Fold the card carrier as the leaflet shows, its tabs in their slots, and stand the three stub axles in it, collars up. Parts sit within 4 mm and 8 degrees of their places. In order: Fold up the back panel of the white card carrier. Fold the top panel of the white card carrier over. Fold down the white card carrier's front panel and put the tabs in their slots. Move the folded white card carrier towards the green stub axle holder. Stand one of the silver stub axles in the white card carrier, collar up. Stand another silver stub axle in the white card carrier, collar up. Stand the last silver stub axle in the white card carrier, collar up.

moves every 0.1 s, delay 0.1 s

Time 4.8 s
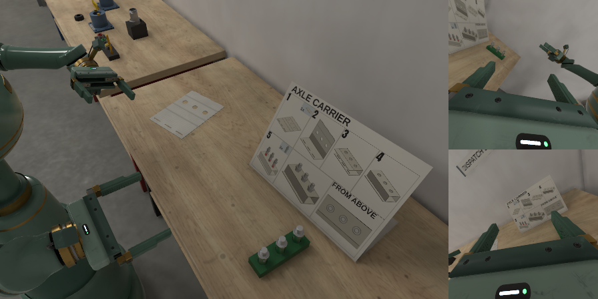C545 R469615332582507556552530420110e357587293 L427621418565511425434461436110e320601450

hold
B502500500
B508498501
B517497502
B524496502
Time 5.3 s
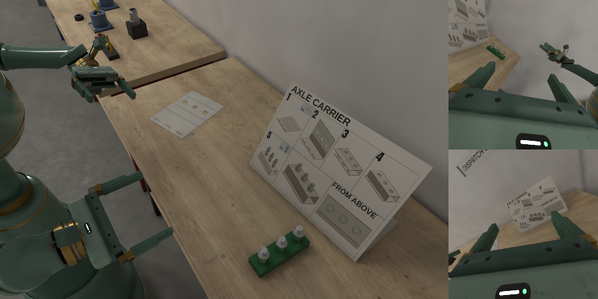C545 R471614332582507557552530420110e358587293 L428620419566511425434461436110e321601451

B529495503
B531494503
B531494503
B528495503
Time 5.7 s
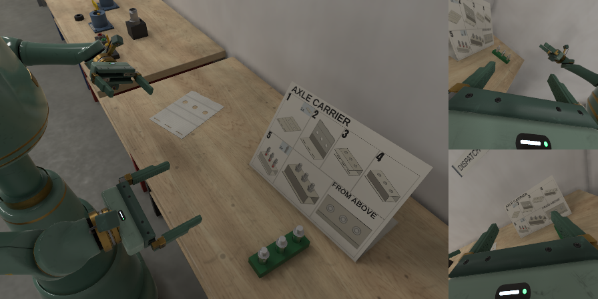C545 R483615339582507557553530421110e370587298 L440621425566511426434461436110e332601455

B523496502
B516497501
B508499501
hold
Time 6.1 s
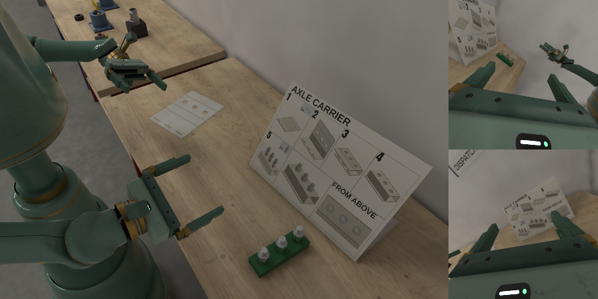C545 R492615343581507558553530421110e379587302 L448621429566511426435461435110e340601459

hold
hold
hold
hold
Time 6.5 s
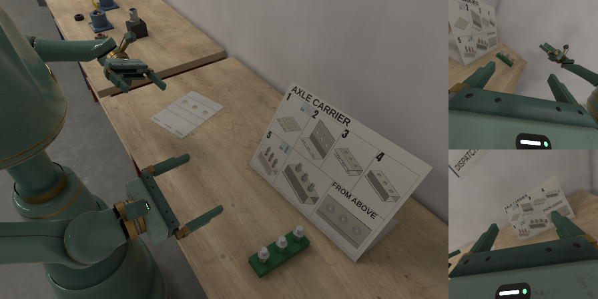C545 R491615343581507558553530421110e379587302 L447621429567511426435461435110e340601460

hold
hold
hold
hold
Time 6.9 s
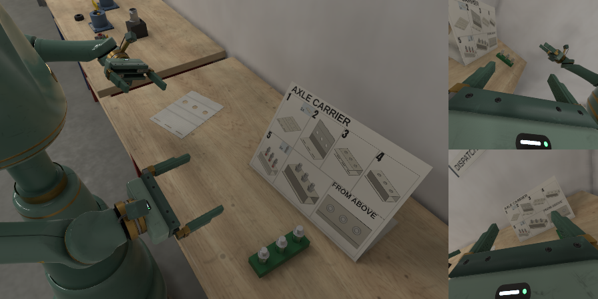C545 R491615343581507558553530421110e379587302 L447621429567511426435461435110e340601460

hold
hold
L501501501502500499500
L505505502506500498500
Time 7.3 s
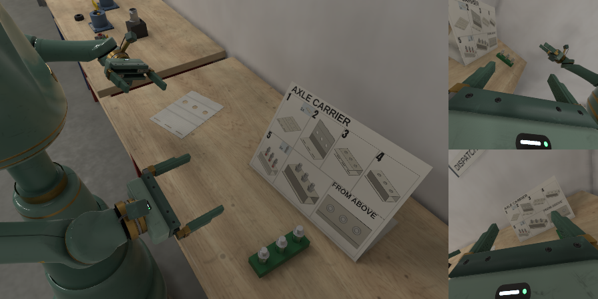C545 R491615343581507558553530421110e379587302 L447621429567511426434461435110e340601460

L509508503511499496500e506499504
L512511505515499495500e507498506
L515515509520499493500e510498508
L519517512525499490500e513497509
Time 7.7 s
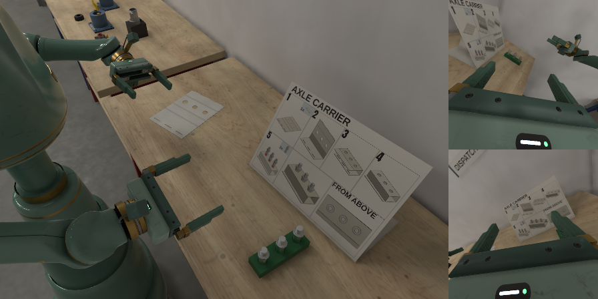C545 R491615343581507558553530421110e379587302 L452625431568519429433478429110e343601461

L523518516531499488500e515496510
L526517521536500486500e517495511
L529515525541502484500e520494513
L532511530545503482500e521492514
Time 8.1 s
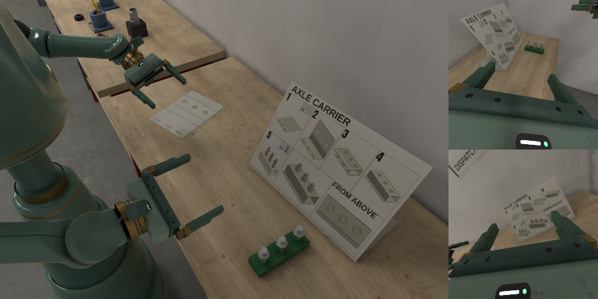C545 R491615343581507558553530421110e379587302 L462632438574535443433525430110e349599465

L535506535551505480500e523490515
L537498539555507478500e524488516
L539489541559509476500e524487516
L540479541564511474500e525485516
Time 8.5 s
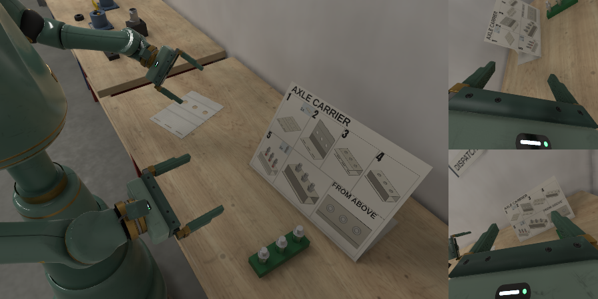C545 R491615343581507558553530421110e379587302 L477633453583545467447582477110e359595471

L540468537568514473500e526482516
L538459531570516473500
L536451524573517472500
L532448514573519472500
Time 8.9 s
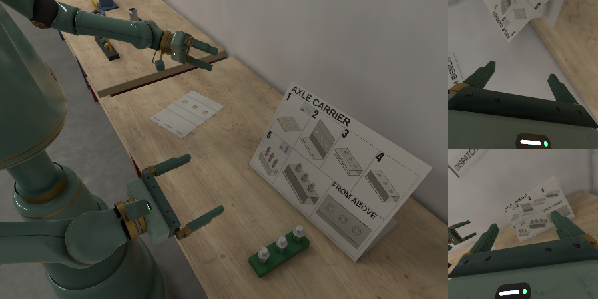C545 R491615343581507558553530421110e379587302 L494619467595530487488570570110e370587478

L527447504575521471500
L521450495575522471500
L513458487574523472500
L507466483574525472500
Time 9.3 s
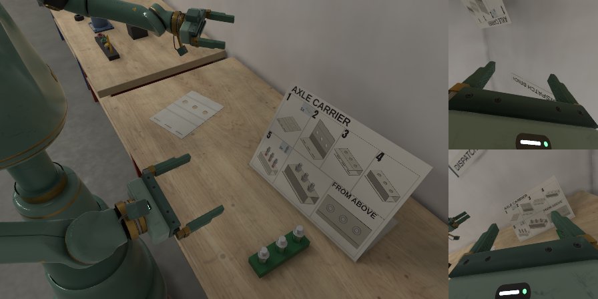C545 R491615343581507558553530421110e379587302 L504598467597506475526466591110e380577484

L500478484570526474500
L495488487569528476500
L490499493565529479500
L486506502561529481500
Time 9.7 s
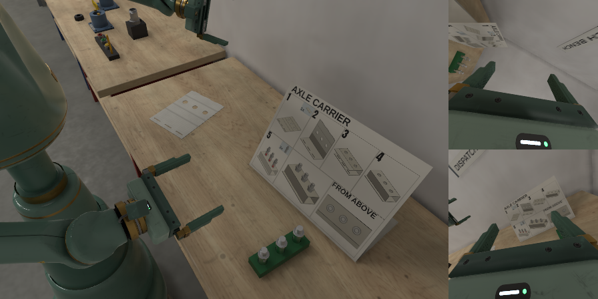C545 R491615343581507558553530421110e379587302 L504590461583512446518402505110e388564489

L483511511557530484500
L481514520552529488500e510473506
L480514529548529492500e508475503
L479513535543527495500
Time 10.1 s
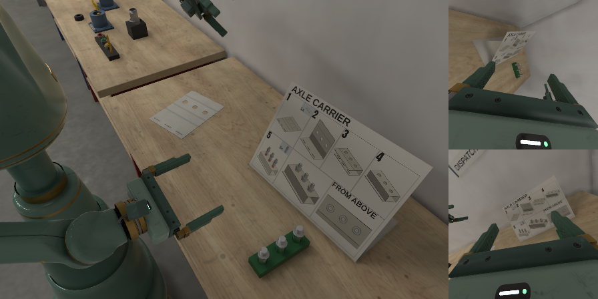C545 R491615343581507558553530421110e379587302 L497595467563545437481430431110e393552493

L480509539539525498500
L481505540534521500500
L482501539529519502500e503481501
L483499537525516503500e503485501
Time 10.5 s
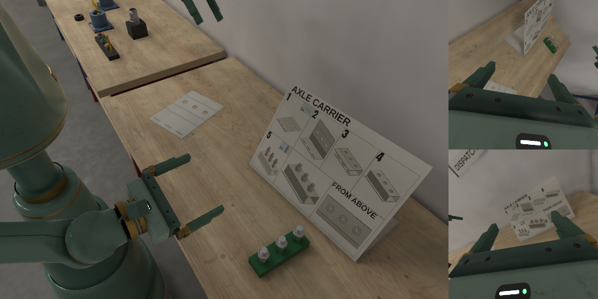C545 R491615343581507558553530421110e379587302 L489599484545575451452475416110e395541494

L486498531520512503500e502487502
L489497525515509503500e502489501
L492497518510507503500
L495498511506504502500
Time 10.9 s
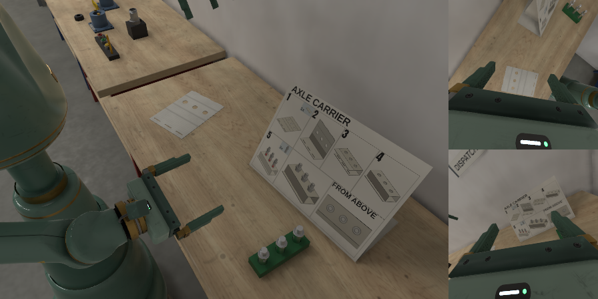C545 R491615343581507558553530421110e379587302 L483598496535587466438494422110e396536495

hold
L499500501
L500499500500500500500
hold
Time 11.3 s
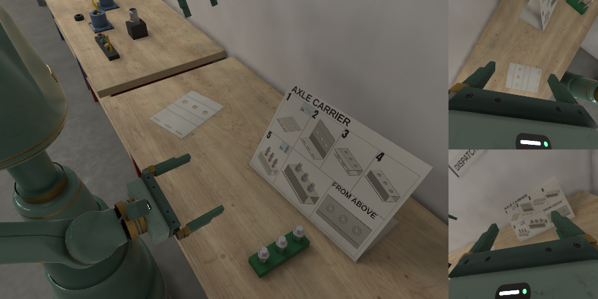C545 R491615343581507558553530421110e379587302 L482598498533589468436496423110e396534495

L500500499
R500499502
R501499509502498500500 L499500500
R502499519504496500500
